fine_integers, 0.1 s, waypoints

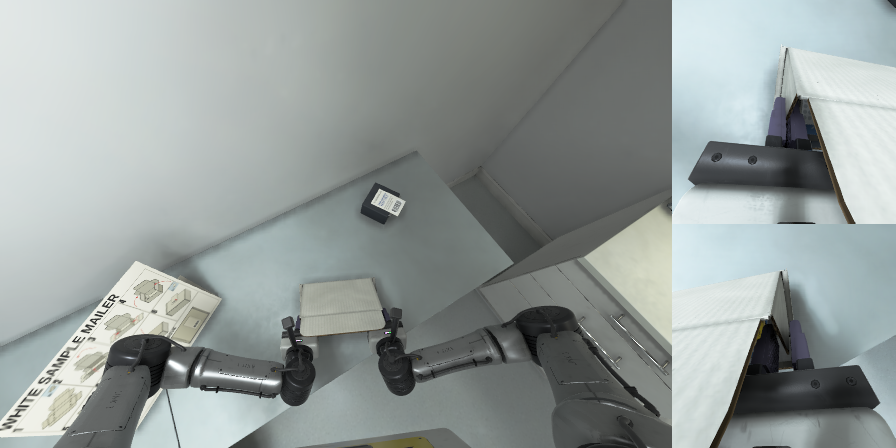R 252 -140 135, 75 -1 -67, -1 -100 1, 17. L 257 90 134, 74 -1 -67, -3 -100 -1, 2. Base. Head -6 66. Camera 219 -6 912, 40 -4 -91, -11 -99 0
25196,-14031,13533,28561,-27,12791,1750,25750,8979,13430,28692,-476,12777,246,0,0,0,-1062,11530

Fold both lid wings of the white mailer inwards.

24275,-13948,14407,28567,-14,12763,1750,25925,8960,13417,28726,-551,12669,366,-1,0,5,-1037,11515
